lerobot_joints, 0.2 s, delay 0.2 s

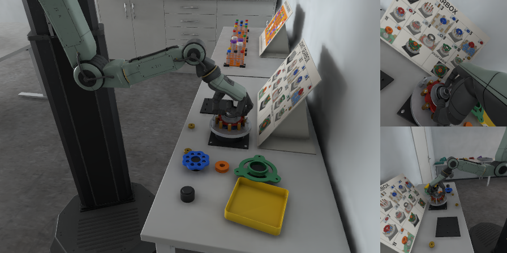R joints -72 6 102 -5 -72 7, 248 515 86, 0 0 -100, 44 90 0, 24, tips 22 26 129, 23 85 131, 8 52 83, -14 48 74. Torso joints 730. Base. Camera 1046 167 603, -81 20 -54, 25 97 -2
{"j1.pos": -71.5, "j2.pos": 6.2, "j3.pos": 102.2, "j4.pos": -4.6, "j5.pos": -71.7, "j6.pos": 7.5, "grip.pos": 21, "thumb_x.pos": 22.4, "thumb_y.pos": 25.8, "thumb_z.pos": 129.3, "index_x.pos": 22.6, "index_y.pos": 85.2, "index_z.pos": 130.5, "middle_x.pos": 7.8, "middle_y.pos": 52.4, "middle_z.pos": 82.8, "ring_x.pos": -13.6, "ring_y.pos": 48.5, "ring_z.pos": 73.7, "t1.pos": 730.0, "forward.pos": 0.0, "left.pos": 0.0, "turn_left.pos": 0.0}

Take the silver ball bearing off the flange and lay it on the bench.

{"j1.pos": -71.5, "j2.pos": 6.3, "j3.pos": 102.5, "j4.pos": -4.6, "j5.pos": -72.2, "j6.pos": 7.4, "grip.pos": 8, "thumb_x.pos": 22.4, "thumb_y.pos": 30.0, "thumb_z.pos": 127.7, "index_x.pos": 23.0, "index_y.pos": 80.5, "index_z.pos": 129.1, "middle_x.pos": 7.8, "middle_y.pos": 52.4, "middle_z.pos": 77.6, "ring_x.pos": -13.6, "ring_y.pos": 49.6, "ring_z.pos": 70.2, "t1.pos": 730.0, "forward.pos": -0.1, "left.pos": 0.0, "turn_left.pos": 0.0}
